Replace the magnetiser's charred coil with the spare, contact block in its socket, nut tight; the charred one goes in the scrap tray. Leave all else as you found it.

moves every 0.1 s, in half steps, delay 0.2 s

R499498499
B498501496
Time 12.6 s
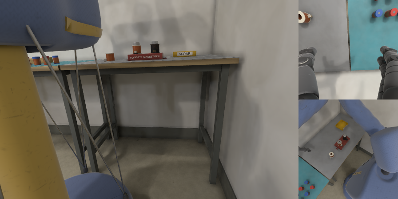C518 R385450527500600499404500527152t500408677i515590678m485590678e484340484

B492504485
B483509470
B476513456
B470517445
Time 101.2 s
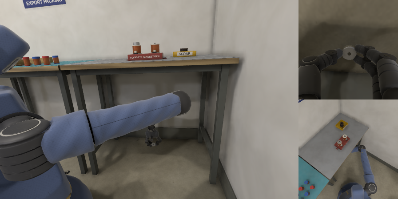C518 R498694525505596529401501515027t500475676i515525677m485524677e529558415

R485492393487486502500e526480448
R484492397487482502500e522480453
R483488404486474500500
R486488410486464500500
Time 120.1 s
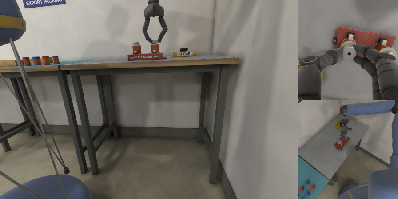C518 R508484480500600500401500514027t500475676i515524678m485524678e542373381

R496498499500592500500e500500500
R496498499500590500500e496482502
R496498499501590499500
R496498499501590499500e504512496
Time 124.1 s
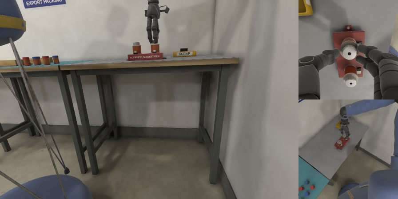C518 R507484481500600500483500402041t500468677i515531679m485531678e530346386

R496496499501402499500e482474511
R497498497500402497500
R496496499499400499500
R496496499500402500500e482478511
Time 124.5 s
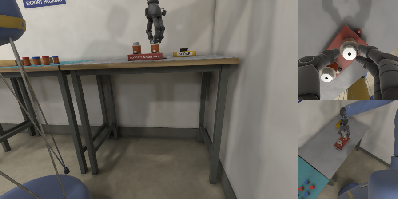C518 R507484481500600500562500422041t500468677i515531679m485531678e525338389

R497496497500402500500
R496496496500402500500
R497496497500402500500e476474514
R499498499501416499500
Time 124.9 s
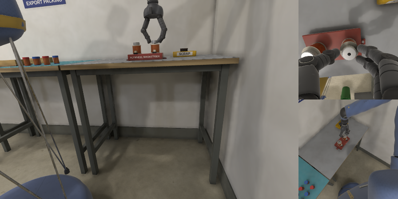C518 R507484480500600500597500476041t500468677i515531679m485531678e522334391

R497496500501456499500
R499496499500488500500
R499498499
hold
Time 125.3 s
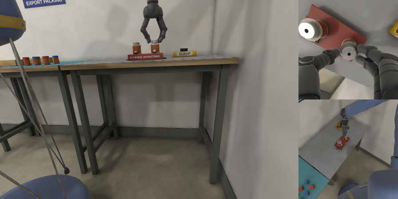C518 R506484480500600501595500532041t500468677i515531679m485531678e518328392

hold
Rt500503500i500496500m500498500e508512500
R496498499499502499500t500505500i500494499m500495500e515520498
R499498499499508499500t500505500i500494500e520526494
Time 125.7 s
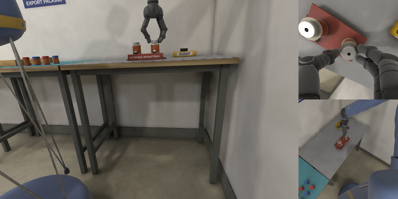C518 R507484480500600500594500533041t500468677i515531679m485531678e518328392

R497496500500518500500t500505500i500494500m500495500e527534489
R497496500500548500500t500505500i500495500m500495500e535544486
R497498500500580500500t500502499i500498499m500499499
R497498500500594500500t500506498i500496498m500495498
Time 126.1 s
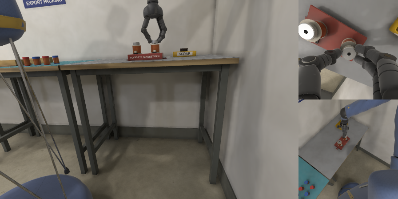C518 R507484480500600500597500526031t500473677i515525679m485527678e522333390

R497498500500596500500t500510496i500492497m500492497
R499498501500596500500t500512496i500491497m500491497e518532495
R499498501500598500500
R499496501500598500500m500491498
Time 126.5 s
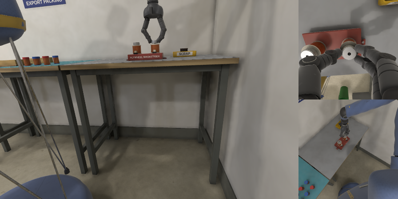C518 R507484480500600500592500461029t500474677i515524678m485526678e528341388

R499498501500598500500i500491497e517530494
R499498501501596499500
R497496500501596499500
R499498499500596500500e515530495
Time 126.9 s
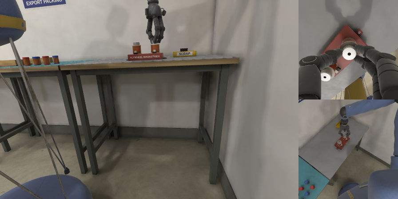C518 R507484481500600500542500409028t500474676i515524678m485526678e531347386

R500498500501598501500
R499498499500598500500e514528494
R499498499500596500500
R499498499500596500500e511526497
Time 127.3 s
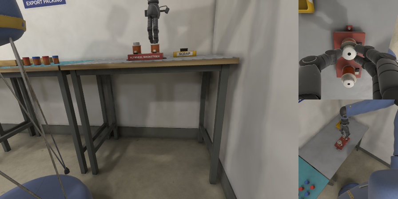C518 R508484481500600500470500405028t500474676i515524678m485525678e534353384

R499498499500598500500
R499498499500596500500
R499498499500596500500e511526494
R497498497500596500500
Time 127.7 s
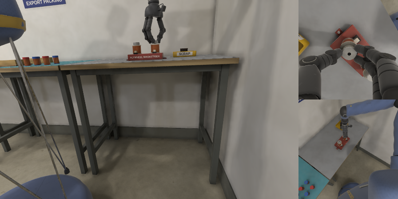C518 R508484480500600500413500450028t500474676i515524678m485525678e537358383

R496498499500596500500e510524495
R496498499500598500500
R497498497500598500500e507524498
R496498499500596500500
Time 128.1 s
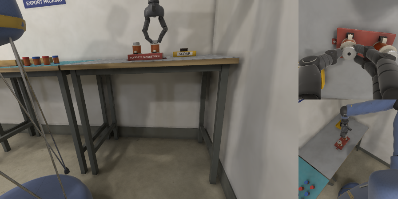C518 R508484480500600500402500520028t500474676i515524678m485525678e539363382

R496498499500596500500e508522494
R496498499500596500500
R496498499500598500500
R496498499500596500500e507520496
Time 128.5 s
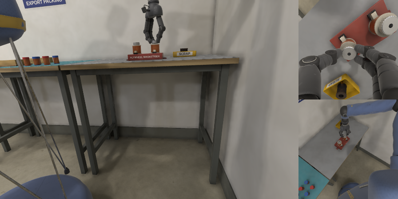C518 R507485479500600500441500581028t500474676i515524678m485525678e540367381

R496498499500596500500
R497498500500596500500
R497498500500596500500e506518497
R497498500501586499500
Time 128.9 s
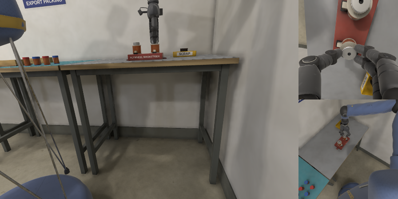C518 R507485479500600500511500599028t500474676i515524678m485525678e542372381

R497498500501548499500
R497498500500514500500
hold
hold
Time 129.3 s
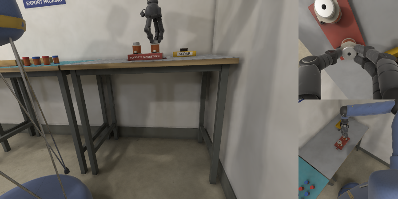C518 R507485480500600500563500577028t500474676i515524678m485525678e542375380

R499498499500492500500t500507498i500494499m500494499e497482497
R499498499500478500500t500502500i500499500m500499500e492464500
R499498499500446500500t500499500i500501500m500501500
R499496499500418500500t500498500i500502500m500503500e494480500
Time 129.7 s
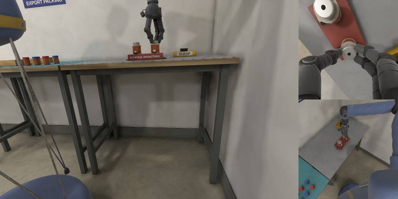C518 R507485480500600500560500580028t500474676i515525678m485525678e541370381

R499498499500406500500t500497500i500503500m500504500
R499496499501404499500t500496500i500503500m500504500e493482504
R500496500500404497500
R499496501499404499500t500498500i500502500
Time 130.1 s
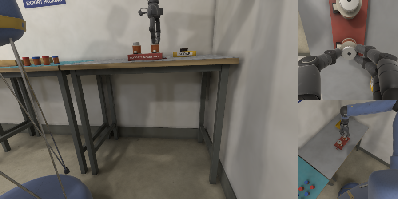C518 R507485479500600500513500599034t500472677i515527678m485528678e540367381

R499498501500404500500i500502500e493484504
R499496501500404500500t500499500
R499496499499406499500e493480504
R499496501500410500500
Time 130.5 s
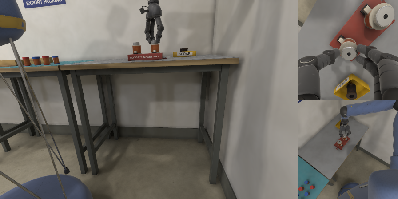C518 R508485480500600500436500577039t500469677i515530678m485530678e538361382

R499496501500412500500e499500501
R499498501501412499500
R499498501500408497500
R496496502499404499500e490480510
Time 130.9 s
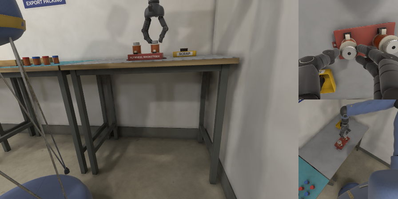C518 R508484480500600500404500526040t500468677i515531678m485530678e537359382

R494496503499404499500
R496496502500404500500e490480507
R497498500500404500500
R497496500500404500500e488478508
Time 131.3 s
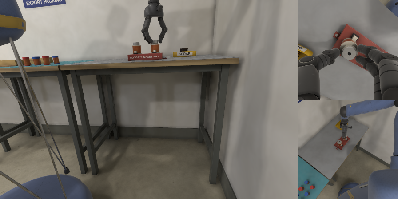C518 R508484480500600500410500456040t500468677i515531678m485530678e535355384

R494496500500404500500
R494498500501404499500
R496496502501404499500e486478509
R496496499499404499500
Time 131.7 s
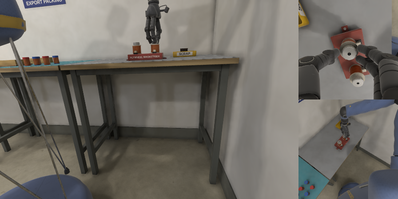C518 R507485481500600500471500404040t500468677i515531678m485530678e532348386

R496496499499404499500
R494498500500404500500e485476510
R496498499500404500500
R497496497500406500500
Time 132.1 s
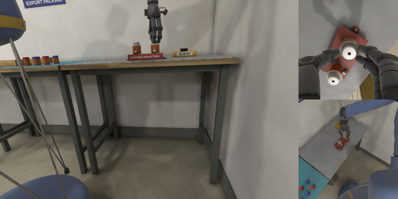C518 R507484481500600500534500406040t500468677i515531678m485530678e529344387

R497496497500404500500e483478509
R497498497501404499500
R496496499501404499500
R497496497499404499500e478476515
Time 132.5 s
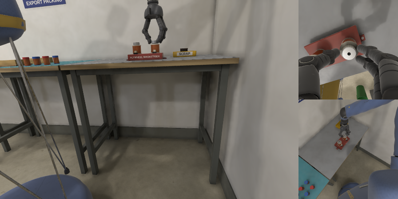C518 R507485480500600500592500461040t500468677i515531678m485530678e524336390

R497496497499408499500
R496496499500442500500
R499498499500478500500
hold
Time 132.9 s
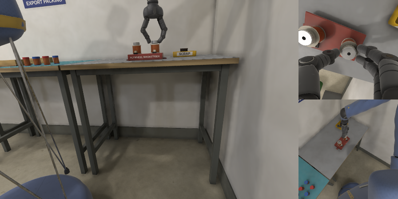C518 R507485480500600500597500523040t500468677i515531678m485530678e520331392

hold
R496496502500502500500t500504500i500496500m500497500
R497496500500504500500t500506500i500494500m500495500e511516497
R497498500500508500500m500495500e515520495
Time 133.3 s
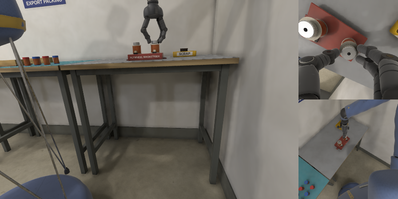C518 R507485480500600500595500532040t500468677i515531678m485530678e520331392

R499498499500518500500t500505500i500494500m500495500
R497498500500548500500t500501500i500499500m500499500
R496498502500580500500t500505498i500497499m500497499
R497498500500594500500t500509497i500494498m500494498e522534494
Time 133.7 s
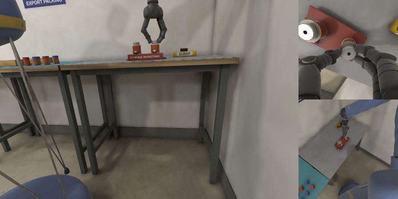C518 R507485480500600500597500525031t500472677i515525678m485526678e521333391

R499498501500596500500t500512496i500491497m500491497
R499496501500596500500e520530494
R499496501500598500500t500512496i500491497m500490497
R499496501500596500500
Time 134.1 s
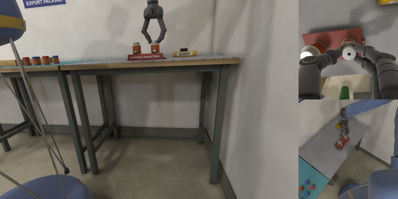C518 R507485480500600500592500460028t500474676i515524678m485525678e526339389

R499496501500596500500e518530492
R499496501501596499500
R497496500501596499500
R499496501500598500500e517530494
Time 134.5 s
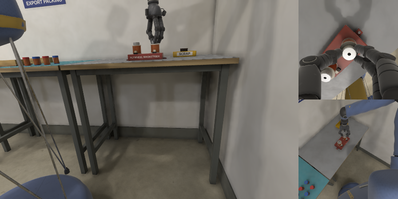C518 R507485481500600500541500409027t500475676i515524678m485525678e530345387

R500496500501598501500
R499496499500596500500e514528494
R499496499500596500500
R497496500500596500500e513526495
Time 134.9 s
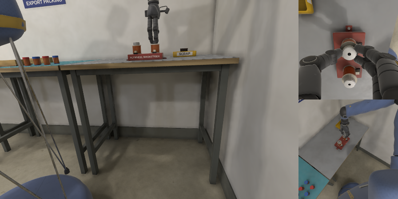C518 R508485481500600500469500405027t500475676i515524678m485525678e534351385

R497496500500596500500
R499496499500596500500e511524494
R499496499501596501500
R497498500500598500500
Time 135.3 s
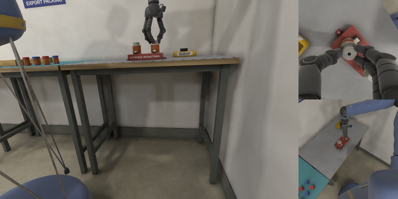C518 R508485480500600500413500450027t500475676i515524678m485525678e536356384

R497498500500598500500e508524500
R497496500501596499500
R496496499501596499500
R497498500500596500500e510526495
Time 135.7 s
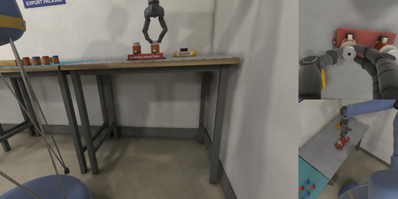C518 R508485480500600500402500522027t500475676i515524678m485525678e538361382

R497498500501596501500
R496496499500598500500e508522494
R497496500500598500500
R496498502500596500500e506520500
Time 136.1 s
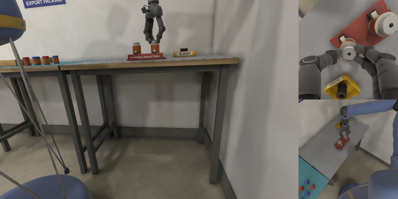C518 R508485479500600500442500581027t500475676i515524678m485525678e540367381

R496496502500596500500
R496498502500598500500e507518496
R497498500500598500500
R497496500501584499500
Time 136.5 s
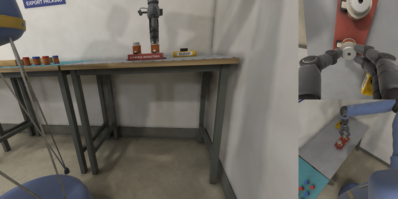C518 R507485479500600500512500599027t500475676i515524678m485525678e541371381

R497498500501548499500
hold
hold
R499496499500490500500t500510497i500492498m500492498e494478500
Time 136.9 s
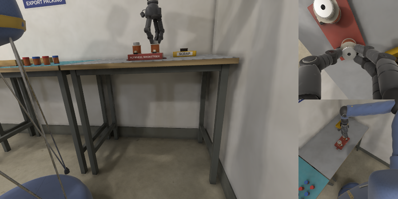C518 R507485480500600500564500577027t500475676i515524678m485525678e542374381

R499496499500478500500t500505499i500497499m500496499e489460503
R499498499500448500500t500499500i500501500m500501500
R499498499500418500500t500498500i500502500m500502500e494478500
R500498500500404500500t500497500i500503500m500503500
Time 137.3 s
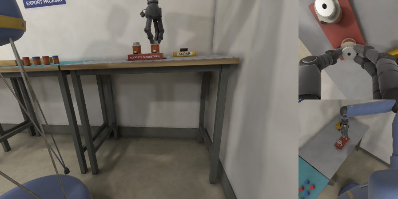C518 R507485480500600500559500581028t500474677i515524678m485525678e541369381

R500496500500402500500t500496500i500503500m500504500
R499496499500404497500t500496500i500504500m500504500e493482504
R499496501500404497500
R499496501500406500500e492480506
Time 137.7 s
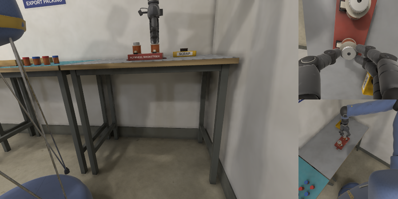C518 R507485479499600500495500600035t500471677i515528678m485528678e540365381

R499498499500410500500
R500496500500414500500
R499496501499412499500e499502504
R497498503499406499500
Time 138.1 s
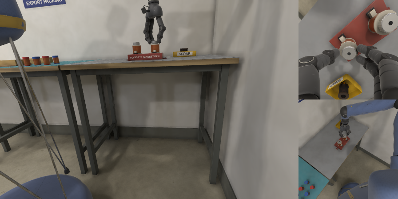C518 R508485480500600500431500573041t500468677i515531678m485531678e538360382

R497498503500404500500e493488507
R497496503500404500500
R497496500501404499500e489478506
R497496500501404499500
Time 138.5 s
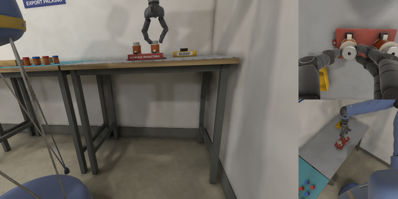C518 R508485480500600500401500511041t500468677i515531678m485531678e536358383

R496496502500404500500
R496496502499404499500e488478510
R496498502500404497500
R494498500500404500500e486476509
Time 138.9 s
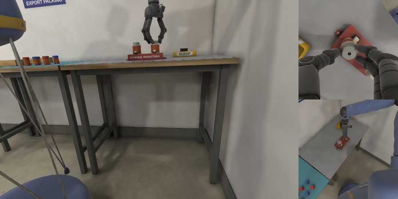C518 R508485480499600500419500441041t500468677i515531678m485531678e534352384

R496496499500404500500
R494494500500404500500
R494496500500404500500e485478510
R497498500501404499500
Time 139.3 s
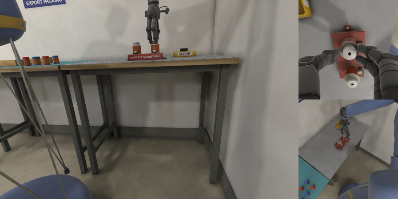C518 R507485481500600500479500402041t500468677i515531678m485531678e531346386

R496498499501404499500
R496496499499404499500e482476513
R496496499499404499500
R496496499500404500500e481474512
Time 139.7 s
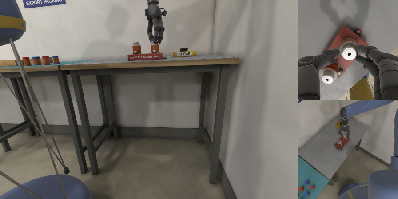C518 R507485481500600500550500413041t500468677i515531678m485531678e527341388

R497496497500404500500
R497496497500404500500
R497498497500402500500e476476514
R497498497501406499500
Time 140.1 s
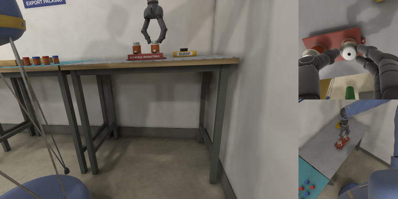C518 R507485480500600500595500469041t500468677i515531678m485531678e522334391

R497496497501442499500
R499496499500480500500
hold
hold
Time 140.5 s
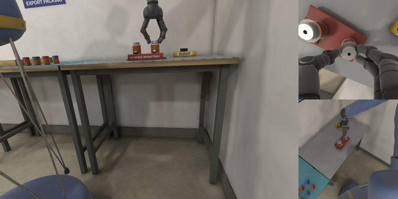C518 R507485480500600501595500530041t500468677i515531678m485531678e517328393

R497496500499502499500t500505500i500496500m500496500e508510500
R497496500499504499500t500506500i500495500m500495500e515518498
R497498500500508500500t500506500i500495500m500495500e520524494
R497498500500518500500t500506500i500495500m500495500e528534488
